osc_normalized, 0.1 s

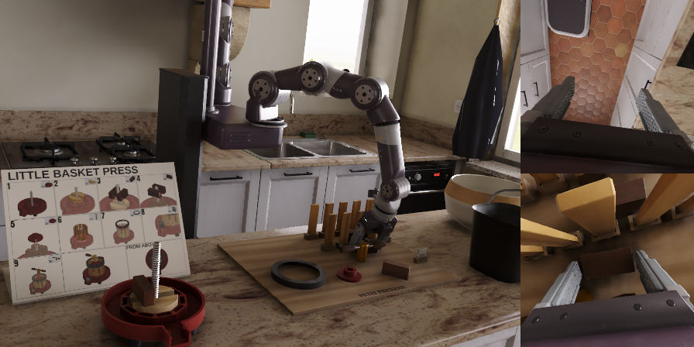R 284 -471 34, 4 38 -92, 99 -11 0, 84. L 191 415 352, 0 0 -100, 0 100 0, 94. Base. Camera -800 -1566 623, 51 82 -26, 86 -50 10

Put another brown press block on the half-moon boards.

[0.000, 0.000, 0.000, 0.000, 0.000, 0.000, 0.07, 0.000, 0.000, 0.000, 0.000, 0.000, 0.000, -1.00, 0.000, 0.000, 0.000]
